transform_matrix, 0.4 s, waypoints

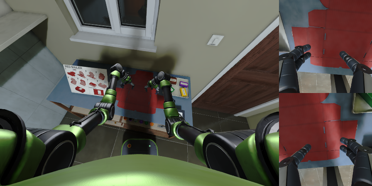R 583 -108 132, 0 -1 -100, -20 -98 1, 76, tips 0 -47 146, 12 46 147, -12 46 147. L 628 118 132, 0 2 -100, -20 -98 -2, 76, tips 0 47 146, 12 -46 147, -12 -46 147. Base. Camera 102 1 931, 50 0 -87, 1 -100 0
right matrix: 0.979 -0.202 0.002 0.583 -0.202 -0.979 -0.015 -0.108 0.005 0.014 -1.000 0.132; gripper: 0.076; thumb: 0.000 -0.047 0.146; index: 0.012 0.046 0.147; middle: -0.012 0.046 0.147
left matrix: 0.979 -0.202 0.002 0.628 -0.202 -0.979 0.017 0.118 -0.001 -0.017 -1.000 0.132; gripper: 0.076; thumb: 0.000 0.047 0.146; index: 0.012 -0.046 0.147; middle: -0.012 -0.046 0.147
base: 0.000 0.000 0.000

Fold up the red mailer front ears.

right matrix: 0.979 -0.202 0.003 0.583 -0.202 -0.979 -0.015 -0.108 0.006 0.014 -1.000 0.040; gripper: 0.077; thumb: 0.000 -0.048 0.146
left matrix: 0.979 -0.202 0.003 0.628 -0.202 -0.979 0.017 0.118 0.000 -0.017 -1.000 0.041; index: 0.012 -0.047 0.147; middle: -0.012 -0.047 0.147
